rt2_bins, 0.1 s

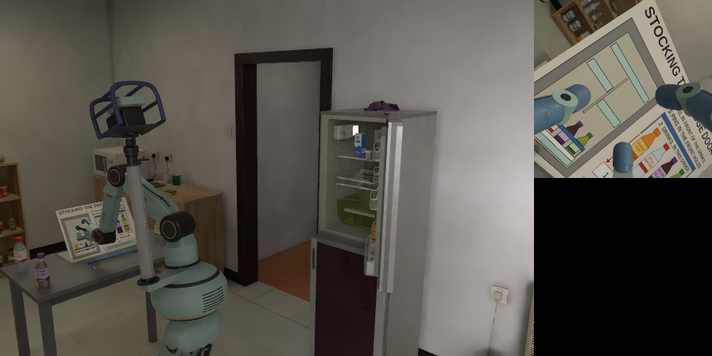R 668 91 991, 100 -5 -8, 0 -86 50, 59, tips 0 -37 146, 32 19 146, -33 19 147. Base. Camera -1555 1153 1761, 64 -74 -21, -75 -66 0

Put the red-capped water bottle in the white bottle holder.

0 135 150 128 128 127 142 149 128 128 128 128 128 128 128 128 128 128 128 128
